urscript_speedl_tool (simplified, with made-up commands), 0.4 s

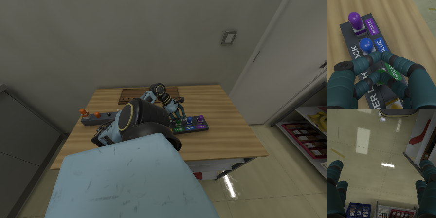R 396 345 -155, 0 100 0, -27 0 96, 112, tips 19 -66 131, 19 66 131, -19 66 131, -19 -66 131. L 105 504 402, 61 77 -17, -28 1 -96, 0, tips 19 6 131, 19 -7 130, -19 -9 130, -19 4 128. Base. Head 74 47. Camera 618, 0 73 68, 100 0 0

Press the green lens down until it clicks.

right: speedl(in_tool([-0.004, 0.006, 0.001, 0.00, 0.00, 0.00]), a=5)
right: rq_move(0)
right: set_thumb([0.000, 0.000, 0.000])
right: set_index([0.000, 0.000, 0.000])
right: set_middle([0.000, 0.000, 0.000])
right: set_ring([0.000, 0.000, 0.000])
left: speedl(in_tool([0.059, -0.018, -0.032, -0.01, 0.00, 0.00]), a=5)
left: rq_move(255)
left: set_thumb([0.000, 0.000, 0.000])
left: set_index([0.000, 0.000, 0.000])
left: set_middle([0.000, 0.000, 0.000])
left: set_ring([0.000, 0.000, 0.000])
set_base([0.000, 0.000, 0.000])
set_head([0.00, 0.00])
